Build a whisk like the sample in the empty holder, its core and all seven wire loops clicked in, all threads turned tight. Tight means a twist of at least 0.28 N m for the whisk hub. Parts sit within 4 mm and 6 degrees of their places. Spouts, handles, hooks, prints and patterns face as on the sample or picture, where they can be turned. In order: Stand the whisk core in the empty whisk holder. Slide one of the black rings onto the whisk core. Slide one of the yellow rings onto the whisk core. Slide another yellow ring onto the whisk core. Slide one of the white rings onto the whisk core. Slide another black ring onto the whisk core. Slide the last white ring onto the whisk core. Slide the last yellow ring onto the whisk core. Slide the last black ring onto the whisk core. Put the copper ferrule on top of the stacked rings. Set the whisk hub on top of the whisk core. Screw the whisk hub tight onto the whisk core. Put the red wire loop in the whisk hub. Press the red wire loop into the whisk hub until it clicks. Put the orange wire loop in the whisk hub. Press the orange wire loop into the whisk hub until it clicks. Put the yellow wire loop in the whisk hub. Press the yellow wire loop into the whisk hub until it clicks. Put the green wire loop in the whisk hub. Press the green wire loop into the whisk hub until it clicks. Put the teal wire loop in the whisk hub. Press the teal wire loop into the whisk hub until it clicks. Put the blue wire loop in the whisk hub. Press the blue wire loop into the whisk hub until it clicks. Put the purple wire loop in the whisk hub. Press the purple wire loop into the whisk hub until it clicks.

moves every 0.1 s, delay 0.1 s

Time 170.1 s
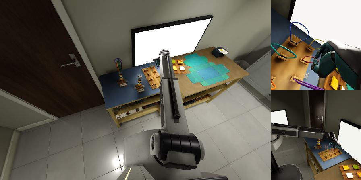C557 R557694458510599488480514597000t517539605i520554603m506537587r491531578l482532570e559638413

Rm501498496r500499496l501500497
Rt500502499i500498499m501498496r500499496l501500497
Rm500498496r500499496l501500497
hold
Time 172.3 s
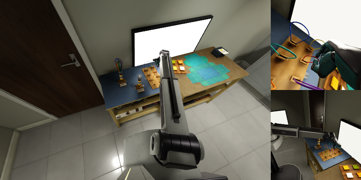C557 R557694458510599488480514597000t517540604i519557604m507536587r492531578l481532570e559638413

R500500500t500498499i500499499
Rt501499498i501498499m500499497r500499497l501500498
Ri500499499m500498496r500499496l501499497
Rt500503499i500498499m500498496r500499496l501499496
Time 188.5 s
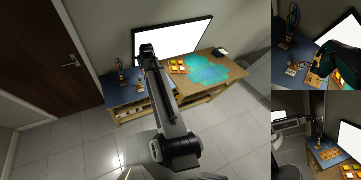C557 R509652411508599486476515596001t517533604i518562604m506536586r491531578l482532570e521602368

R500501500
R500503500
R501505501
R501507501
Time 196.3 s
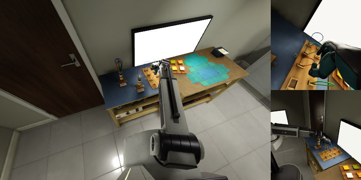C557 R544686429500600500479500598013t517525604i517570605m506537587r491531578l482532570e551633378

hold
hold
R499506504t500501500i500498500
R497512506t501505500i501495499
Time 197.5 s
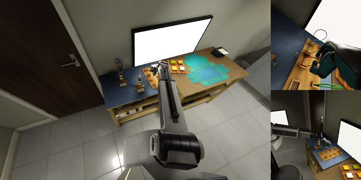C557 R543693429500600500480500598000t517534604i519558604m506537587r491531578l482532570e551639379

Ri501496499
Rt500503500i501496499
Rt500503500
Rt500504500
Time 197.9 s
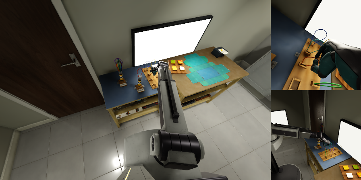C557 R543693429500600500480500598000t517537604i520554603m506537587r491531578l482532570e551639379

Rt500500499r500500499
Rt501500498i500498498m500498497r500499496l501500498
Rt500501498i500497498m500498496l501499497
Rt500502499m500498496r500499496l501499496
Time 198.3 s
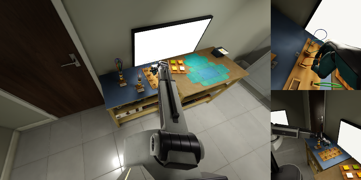C557 R543693429500600500480500598000t518538603i520553602m506535584r492531576l482532568e551639379

R500499501m500499496r500499496l501500497
R500494501m500499496r500499496
R500487500500499501500r500499496l501500498
R500482500r500500497
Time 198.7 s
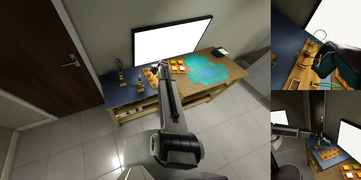C557 R543690429500600500480500598000t517539604i520553602m507534580r492530572l483531564e551636378

R500478500501499500500
R497470498500496500500
R493460496500493500500
R490452494500490500500
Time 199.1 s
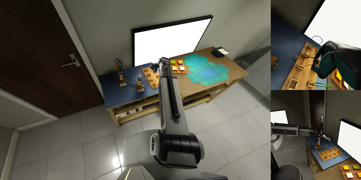C557 R542677428500600500474500597000t517539604i520553602m507534579r492530571l483531563e551625377

R488447493500487500500
R487446492500486500500
R486446492499486500500
R486446492499485499500
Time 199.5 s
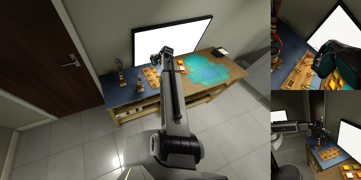C557 R536653424501600500455500590000t517539604i520553602m507534579r492530571l483531563e550606376

R485446491500485499500
R484447490500485500500
R482448490499484500500
R479453488499483500500
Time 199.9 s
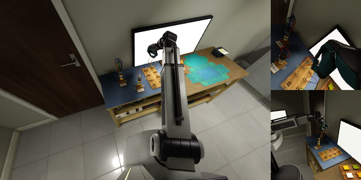C557 R529629419502600501436501577000t517539604i520553602m507534579r492530571l483531563e547586376

R474460484500484500500
R466477480500486501500
R463495479499489502500
R470506484498493503500
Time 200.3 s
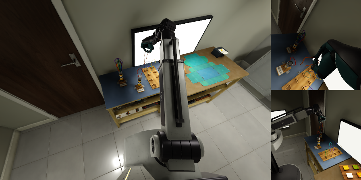C557 R515619411502600501422500562000t517539604i520553602m507534579r492530571l483531563e539577373

R481511490498496502500
R492508496
hold
R500500501500500501500
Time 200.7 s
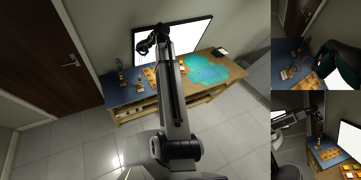C557 R510621408500600500419500559000t517539604i520553602m507534579r492530571l483531563e536580371

hold
R501501501
R501505501497501499500
R501509502495501499500
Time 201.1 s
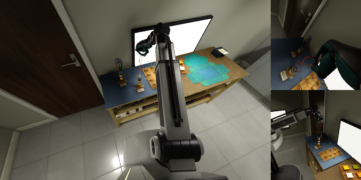C557 R510622408500600498420501560000t517539604i520553602m507534579r492530571l483531563e536580372

R501516502496501499500
R501524501499502500500
R501530500500506500500
R501533500500510500500
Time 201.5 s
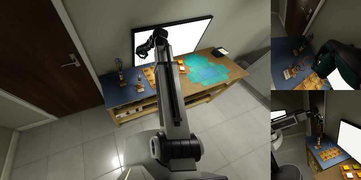C557 R510634408500600495424504565000t517539604i520553602m507534579r492530571l483531563e535588372

R501534501500513500500
R501533501500513500500
R501528500500509500500
R501521500500505500500
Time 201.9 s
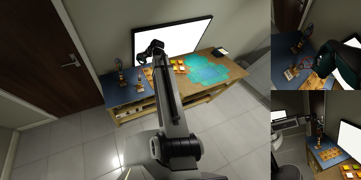C557 R510646408499600495435504575000t517539604i520553602m507534579r492530571l483531563e533600368

R501511501
R501503501
hold
hold
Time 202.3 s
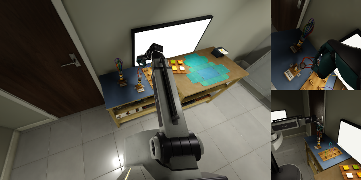C557 R510649408499600495436504577000t517539604i520553602m507534579r492530571l483531563e533602367

R500500501500500499500
R500501500500500498500
R501501500500500498500
R501502501
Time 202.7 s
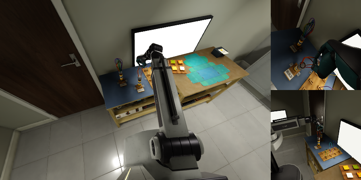C557 R510650408502600495436505577000t517539604i520553602m507534579r492530571l483531563e532602367

R500503501
R500503501
R501503501
R501503501
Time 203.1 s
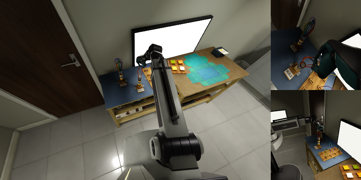C557 R510651408502600495436505577000t517539604i520553602m507534579r492530571l483531563e532603367

R501503500500501500500
R501504500500503500500
R501505501500503500500
R500505501
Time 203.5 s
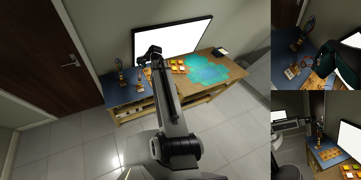C557 R510652408501600495438505579000t517539604i520553602m507534579r492530571l483531563e532605367

R500503501
R501501501
hold
hold
hold
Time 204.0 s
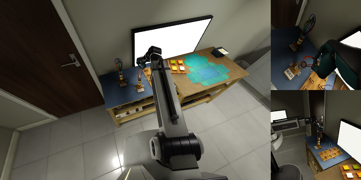C557 R510653408502600495439505579000t517539604i520553602m507534579r492530571l483531563e532605367

Ri500499500
Rt499500500i500500501r500499500
Rt500499500i500501500r500499500
Rr500500499
Rt501498500i500501500r500501500
Rt500498500
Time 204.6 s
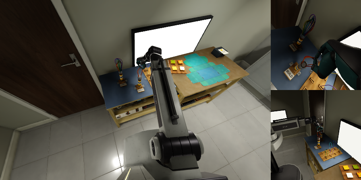C557 R510653408502600495439505579000t517538604i520554603m507534579r492529572l483531563e532605367

Rt500495500i499505501l500500501
Rt500495501i499507501m500501503r500500503l500500502
Rt500498500i499506501m500501505r499501503l499501505
Rt500501500m500501505r499501503l499501506
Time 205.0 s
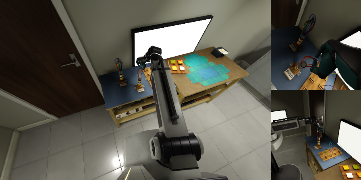C557 R510653408502600495439505579000t517532604i519561604m507535582r492530574l482531566e532605367

R501499501m500501503r499501503l500501504
R501496501m500501503
R500494501r500500501l500501502
R500494501
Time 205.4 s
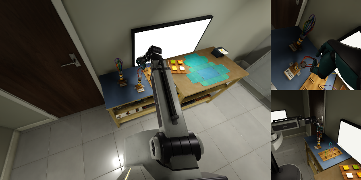C557 R510652408502600495439505579000t517534604i519562604m507536586r491531578l482532569e532604367

R498496503
R494498507
R493501508
R496504505
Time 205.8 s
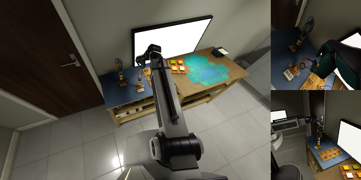C557 R508650410502600495438505579000t517534604i519562604m507536586r491531578l481532570e530603369

R499505502
R500506501
R501507501
R501508501
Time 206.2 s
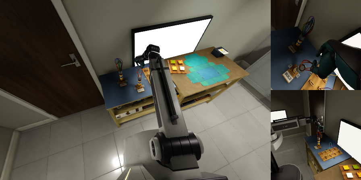C557 R507652410502600495439505579000t517535603i519562604m507536586r491531578l481532570e530605369

R500508501
hold
Rt501496506
Rt502495507
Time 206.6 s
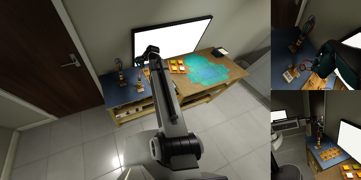C556 R507653411502600495439505579000t517537599i519562604m507536586r491531578l481532570e529605370

R501505501t502494507
R501506501t502493508
R501508501t502492508
R501509501
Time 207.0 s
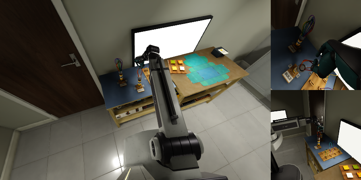C556 R507653411502600495439505579000t518537601i519562604m507536586r491531578l481532570e529605370

R501511501t501491508
R500512501500500500500t501490509
R500513501t501490510
Rt501489511
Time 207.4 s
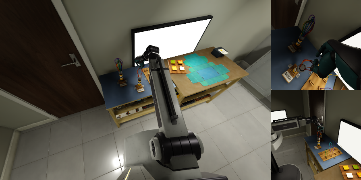C556 R507654411502600495439505579000t517536599i519562604m507536586r491531578l481532570e529606371

Rt502488512
Rt502488513
R501513500t502487513
hold
R501511500t501481512i499505501
R501508501t500476511i499508501
R501506500t502474510i499507501
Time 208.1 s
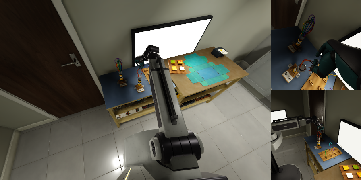C556 R507653412502600495439505579006t517530603i518566605m507536587r491531578l481532570e529605371

R501504500t501479508i499504500
R502502498t502480506
R502500498t502483504i500501500
R504496501
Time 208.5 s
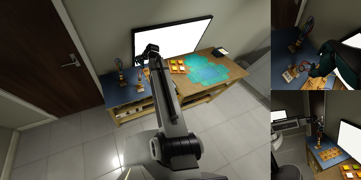C557 R507652411502600494439506579025t519512610i517570605m507536587r491531578l481532570e529604370

R507488508502502500500t499508496
R513489519503504498500t498515495
R521496532504506496500t498513495
R527503542504507495500
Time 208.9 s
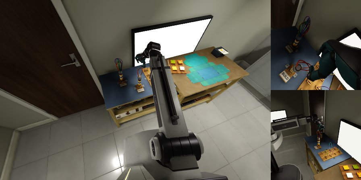C557 R511648416504600498442504581017t518521606i517570605m507536587r491531578l481532570e532601375

R529510545504508495500
R529514545505509495500t500501499
R529517544505509494500
R529519544505509494500
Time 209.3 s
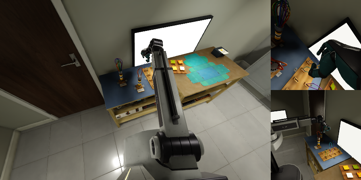C557 R524652436511599503453503588013t517525604i517570605m507536587r491531578l481532570e536605389

R529521544504508494500
R528523543504508493500
R526526541504508493500
R526528541504508494500
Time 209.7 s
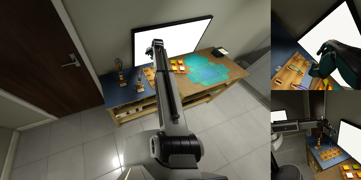C557 R538663457522597506466502594013t517525604i517570605m507536587r491531578l481532570e540614404

R526530540504508494500
R525532538503508494500
R522532535503507495500
R517530527502505496500
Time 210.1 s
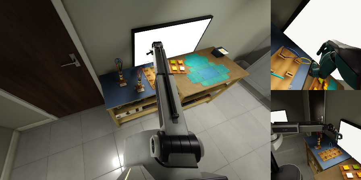C557 R549676473530595507477500597013t517525604i517570605m507536587r491531578l481532570e544627419

R510525516501503497500
R505516508
R502507503
hold
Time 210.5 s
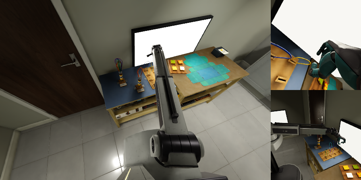C557 R552684478533594507479500598013t517525604i517570605m507536587r491531578l481532570e544634423

hold
R500505496t500501500i500498500
R500510492501501499500t500505500i500495499
R500512494
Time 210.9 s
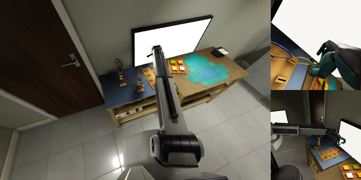C557 R552686476534594507480500598010t517526604i517568605m507536587r491531578l481532570e544636421

R500512498500500500500i501495499
R500510500i501496500
R500507501t500502500i500496500
Rt500502500i500496499
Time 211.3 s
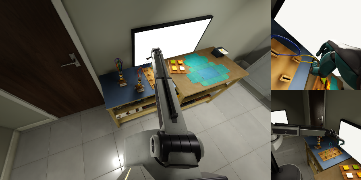C557 R552690475534594507480500598004t517530604i518563605m507536587r491531578l481532570e544639421

R500500502t500503500i500495499
R500500503t501504500i501495499
R499500503i501496499
Rt500504500i500496499
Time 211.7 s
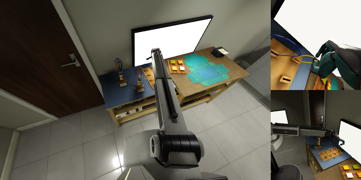C557 R551690477534594507480500598000t518535604i519557603m507536587r491531578l481532570e544640422

Rt500503500i501496499
Rt500503500
Rt500504500i500498500
Rt500500499i500499500
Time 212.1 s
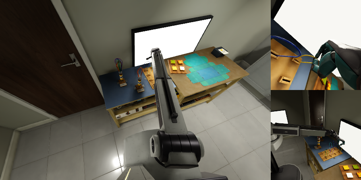C557 R551690477534594507480500598000t518538604i520554603m507536587r491531578l481532570e543640422

Rt500501498i500498498m500500497r500499497l501500498
Rm500499496r500499496l502499496
Rt500502499i500497498m500498496r500499496
R501499500m500498496r500499496l501499497
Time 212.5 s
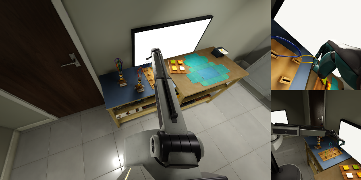C557 R551690477534594507480500598000t517538603i520553602m507535583r491530575l482531567e543640422

R501493500m500499496r500499496l501500498
R501486500i500498499l501500498
R501481500m500500498r500500497
R501478499499498500500
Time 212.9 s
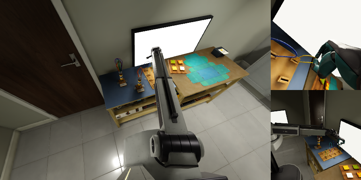C557 R551684476534594507480500598000t517539604i520553602m507534579r492530572l483531564e544635421

R503469493499494500500
R506459485500489500500
R506453478500485499500
R504451474499483499500
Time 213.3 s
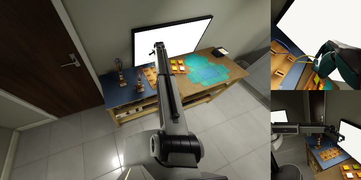C557 R553665469533593513462501593000t517539604i520553602m507534579r492530571l483531563e549620415

R500452471499482500500
R496454469499481500500
R490455468499481500500
R485457467499481500500
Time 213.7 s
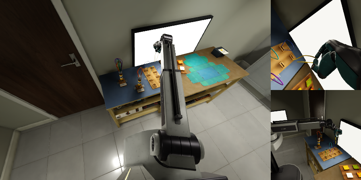C557 R550645455529593521438501578000t517539604i520553602m507534579r492530571l483531563e553602402

R481460466499482500500
R478462465498482500500
R474464465498483500500
R471466465498483500500
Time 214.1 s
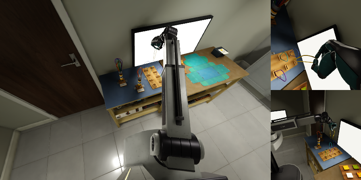C557 R539628440523593527419503559000t517539604i520553602m507534579r492530571l483531563e551588390

R469469464498484500500
R467471463499484501500
R465475462499484501500
R463480462499484501500
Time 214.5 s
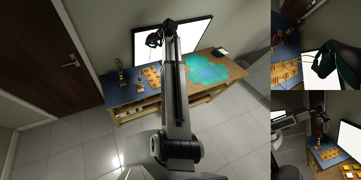C557 R524616423516593532407503538000t517539604i520553602m507534579r492530571l483531563e544577379

R463489463499484502500
R465498465499486503500
R475506474499490502500
R484510484499494502500
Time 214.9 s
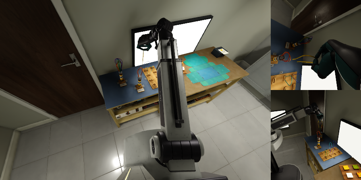C557 R511616411509594534402501521000t517539604i520553602m507534579r492530571l483531563e536576369

R493508493499497502500
hold
hold
hold
